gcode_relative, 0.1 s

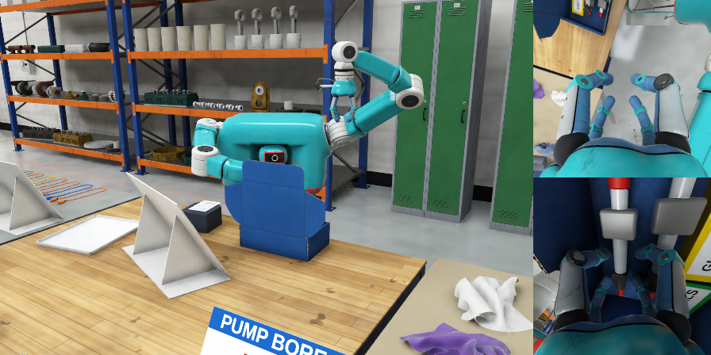R 366 91 822, -21 1 -98, 43 -90 -10, 46, tips 0 -31 123, 32 0 123, 0 29 123, -29 0 123. L 302 288 1224, -1 0 -100, -70 -71 0, 36, tips 0 25 123, 25 0 123, 0 -24 123, -24 0 123. Base. Camera 1894 339 1454, -95 -19 -26, -19 98 -2

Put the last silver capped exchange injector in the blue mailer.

T1 G91 G1 X1.0 Y-0.4 Z5.6 A0.0 B0.0 C0.0 S44.9
T1 M100 (index) -1.8 0.0 0.0
T2 G91 G1 X0.0 Y0.0 Z0.0 A0.0 B0.0 C0.0 S36.1
